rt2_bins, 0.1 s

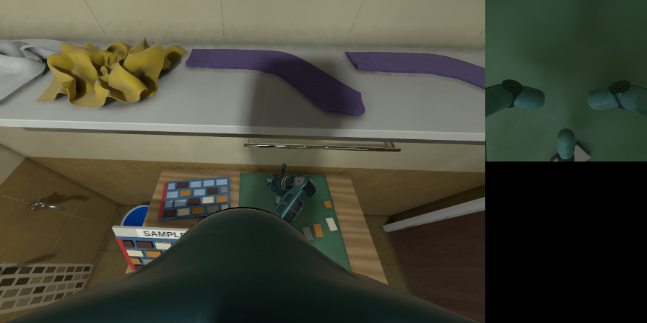R 416 -174 52, 10 0 -99, -66 -74 -7, 47, tips 0 -32 137, 28 16 137, -28 16 137. Base. Head 0 57. Camera 100 0 833, 54 0 -84, 0 -100 0

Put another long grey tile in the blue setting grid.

0 133 109 127 130 127 114 173 128 128 128 128 128 128 128 128 128 128 128 128 128 128
